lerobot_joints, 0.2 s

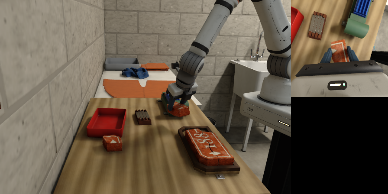R joints 6 31 119 -44 41 118, 490 -151 96, -10 -46 -88, -99 -1 12, 49. Torso joints 557. Base. Camera 1018 586 436, -44 -84 -32, -89 45 3
{"j1.pos": 6.3, "j2.pos": 31.5, "j3.pos": 119.4, "j4.pos": -44.4, "j5.pos": 41.5, "j6.pos": 118.4, "grip.pos": 45, "t1.pos": 557.0, "forward.pos": 0.0, "left.pos": 0.0, "turn_left.pos": 0.0}

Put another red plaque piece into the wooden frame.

{"j1.pos": -1.4, "j2.pos": 30.4, "j3.pos": 122.3, "j4.pos": -39.3, "j5.pos": 46.0, "j6.pos": 139.7, "grip.pos": 34, "t1.pos": 557.2, "forward.pos": 0.0, "left.pos": 0.0, "turn_left.pos": 0.0}
